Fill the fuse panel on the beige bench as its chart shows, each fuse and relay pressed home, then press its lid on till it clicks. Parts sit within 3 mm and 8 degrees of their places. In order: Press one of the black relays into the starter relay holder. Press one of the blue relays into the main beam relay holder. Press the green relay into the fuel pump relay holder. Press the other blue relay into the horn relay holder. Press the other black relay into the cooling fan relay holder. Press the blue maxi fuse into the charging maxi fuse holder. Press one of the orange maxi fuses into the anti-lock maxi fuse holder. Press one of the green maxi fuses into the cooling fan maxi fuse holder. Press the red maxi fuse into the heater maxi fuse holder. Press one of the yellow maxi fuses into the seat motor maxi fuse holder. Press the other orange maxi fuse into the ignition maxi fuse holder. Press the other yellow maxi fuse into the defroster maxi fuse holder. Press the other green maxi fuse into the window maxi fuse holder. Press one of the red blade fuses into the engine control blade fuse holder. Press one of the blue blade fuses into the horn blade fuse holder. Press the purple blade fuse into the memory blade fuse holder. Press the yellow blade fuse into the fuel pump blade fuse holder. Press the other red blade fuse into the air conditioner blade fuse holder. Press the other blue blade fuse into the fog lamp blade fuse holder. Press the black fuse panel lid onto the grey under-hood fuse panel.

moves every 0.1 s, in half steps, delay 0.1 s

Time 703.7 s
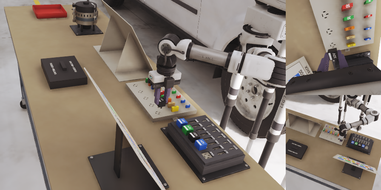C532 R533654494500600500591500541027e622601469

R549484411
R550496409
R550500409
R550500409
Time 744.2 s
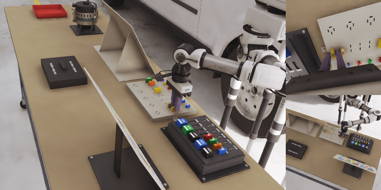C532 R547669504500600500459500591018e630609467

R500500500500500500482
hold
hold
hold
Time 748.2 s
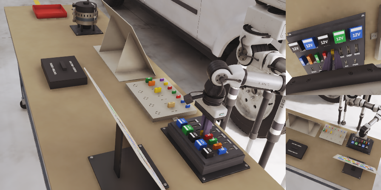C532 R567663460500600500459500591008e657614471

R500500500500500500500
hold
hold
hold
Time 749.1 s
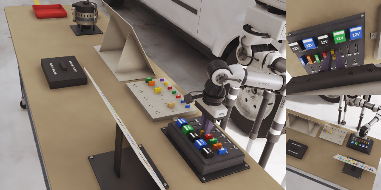C532 R567660461500600500459500591014e657612471

R467486571500500500504
R459498587
R456500592
R458500593
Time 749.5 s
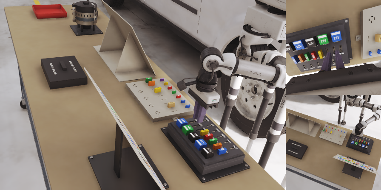C532 R560657476500600500459500591016e649609469

R458500593
R458500593
R456500592
R457500590e424492499
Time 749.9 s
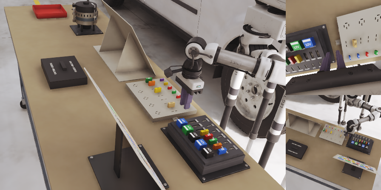C532 R549657499500600500459500591018e635605468

R459500591e419492503
R458500593e415490507
R456500592
R456500592
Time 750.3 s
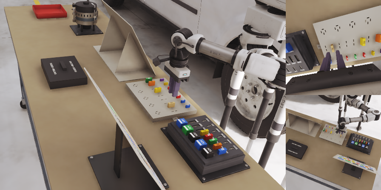C532 R541657517500600500459500591018e616603469

R459500591
R459500591
R457504590
R459512587
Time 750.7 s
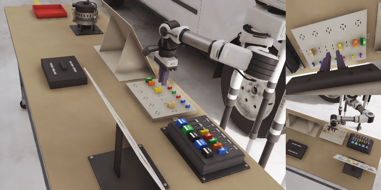C532 R531657539500600500459500591018e596599476

R464522578
R477530553
R488532527
R495520509
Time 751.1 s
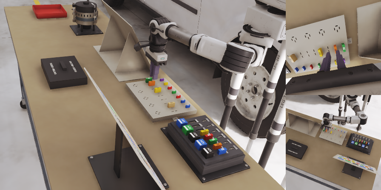C532 R526662551500600500459500591018e584600482

R499506502
hold
R500500500
R500502500
R500514500
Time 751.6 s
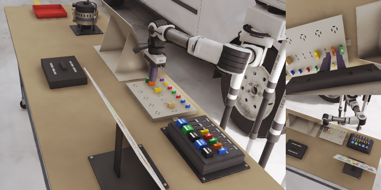C532 R525664552500600500459500591018e584601482

R501524498
R500524500
R500518500
R500510500
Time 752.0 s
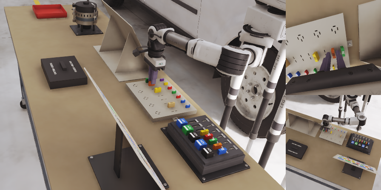C532 R525668552500600500459500591018e583603481

hold
hold
R500500500500500500482
hold
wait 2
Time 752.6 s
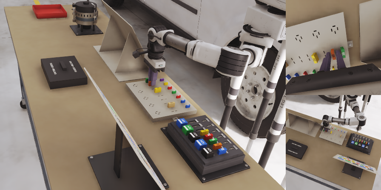C532 R525669552500600500459500591009e583603481

hold
hold
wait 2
R500478500
R502454496e506486501
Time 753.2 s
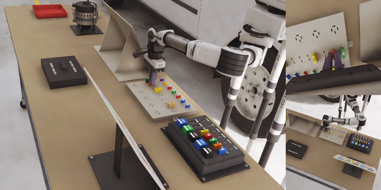C532 R525667552500600500459500591008e583602481

R508434484
R516428465
R526442441
R536464422
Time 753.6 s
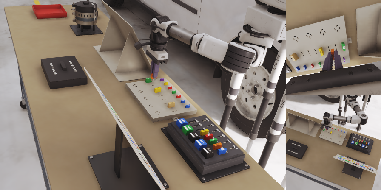C532 R529653544499600500459500591008e592597478

R542482411
R544494408
R544500408
R542500407e585522477
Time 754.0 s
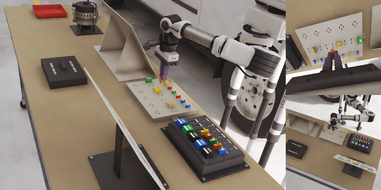C532 R537651527500600501459499591008e612599471

R542500407
R542500407
R544500408
R544500408
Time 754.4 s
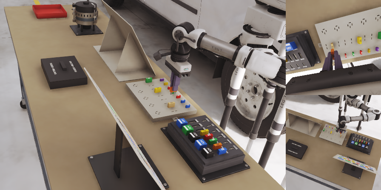C532 R546651506500600501459499591008e631604468

R542500407
R542500407
R543502410
R541502409e559490513
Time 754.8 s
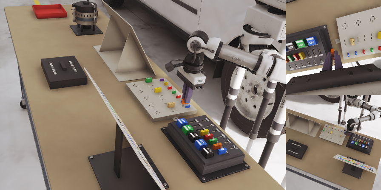C532 R557651484500600501459499591008e646607469

R540506410e551482515
R537514420
R526526446
R512532473
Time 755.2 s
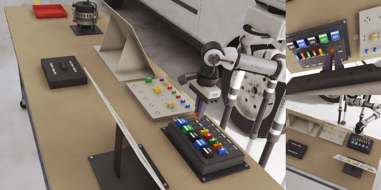C532 R564654467500600501459499591008e655607471

R503520490
hold
hold
R500504500
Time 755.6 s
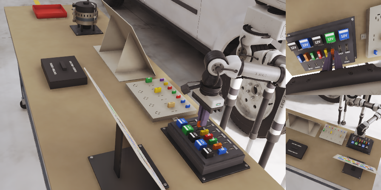C532 R565657466500600500459500591008e655608471

R499508502
R501514503
R500516500
R500520500
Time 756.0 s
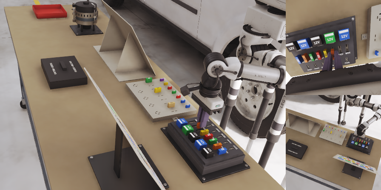C532 R565660466500600500459500591008e655610471

R500522500
R500524500
R500524500
R500524500
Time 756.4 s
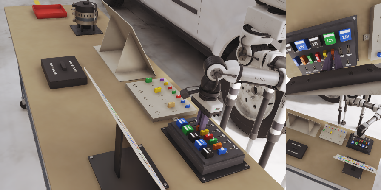C532 R565663466500600500459500591008e656611471

hold
hold
R500508500
R500500500501500498510
R500500500501500498506
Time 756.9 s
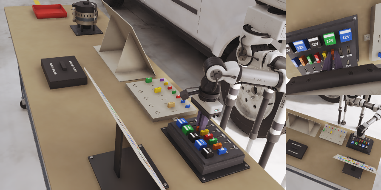C532 R565663466500600500459500591008e655611471

hold
hold
hold
hold
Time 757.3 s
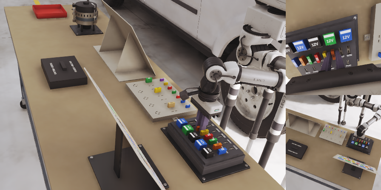C532 R565663466501600500459500591014e655611471

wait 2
R499478502
R497460510
R481468540
R466488573500500500504
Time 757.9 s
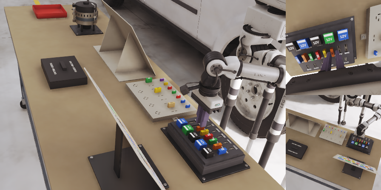C532 R562657472500600500459500591014e654607471

R458498589
R456500592
R456500592
R458500593
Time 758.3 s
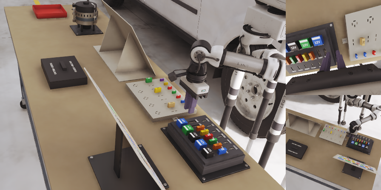C532 R552657492501600500459500591018e642604469

R458500593
R456500592e424492499
R455502594e418492502
R455502594e415488507
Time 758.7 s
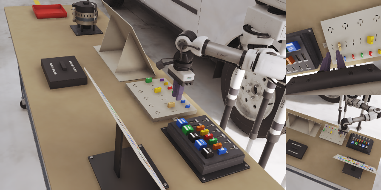C532 R544657510500600500459500591018e625601469

R458500593e414486514
R459502591
R459512587
R461522579
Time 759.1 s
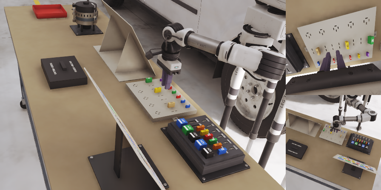C532 R534659532501600500459500591018e606598473

R474530554
R487532529
R496522512
hold
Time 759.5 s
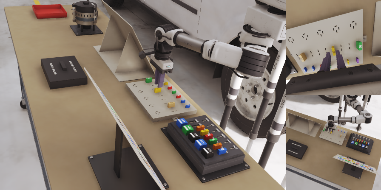C532 R531664538501600500459500591018e597600475

hold
hold
R500512500
R500526500500502500500
R500526500
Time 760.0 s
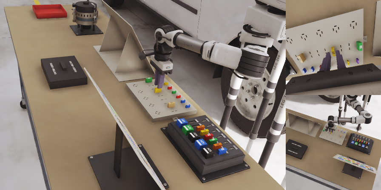C532 R531666538500600500459500591018e597601475

R500518500
R500508500
hold
hold
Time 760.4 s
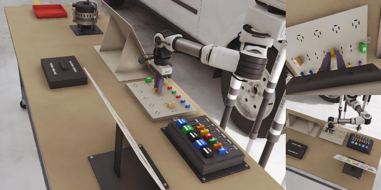C532 R531669538500600500460500591018e596602475

R500500500500500500482
hold
hold
hold
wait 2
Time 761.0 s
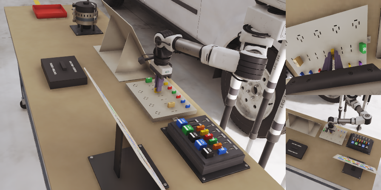C532 R531669538500600500460500592008e596602475

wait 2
R500480500
R502456496
R508434484
R516426465
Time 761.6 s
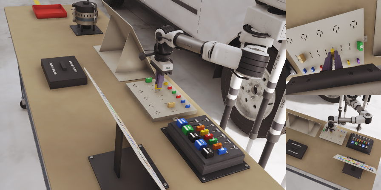C532 R532658536500600500460500592008e599598475

R527440440e563488483
R537462420e580504477
R543482410
R545494406
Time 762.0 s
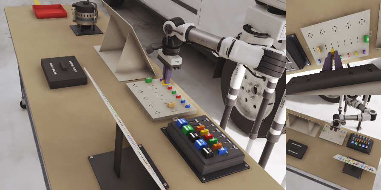C532 R541651518500600501460500591008e616597471

R545500406
R542500407
R542500407
R545500406
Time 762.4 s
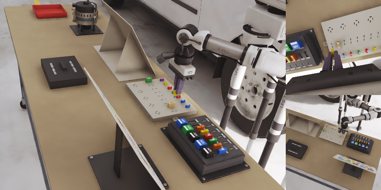C532 R550651498500600500460500592008e634601469

R545500406
R542502407
R540508410
R538514418
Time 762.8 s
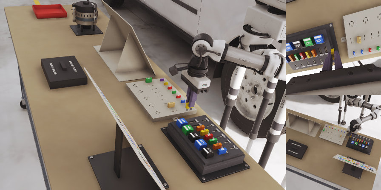C532 R558651480500600501460500591008e648605470

R527524444
R513532471
R503522490
R501506498
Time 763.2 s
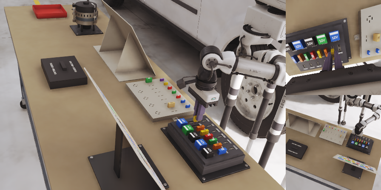C532 R562657472501600500460500592008e652608470

hold
hold
R500504500
R500508500
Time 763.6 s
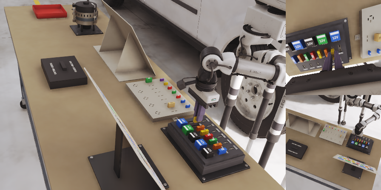C532 R562657472500600500460500591008e653608470

R500514500
R500518500e499516497
R500520500
R500522500
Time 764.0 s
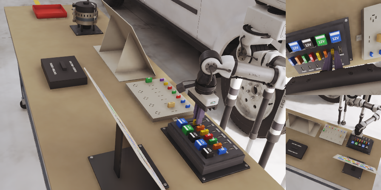C532 R562660472500600500460500591008e653611470

R500524500
R500524500500500500500
R500522500
hold
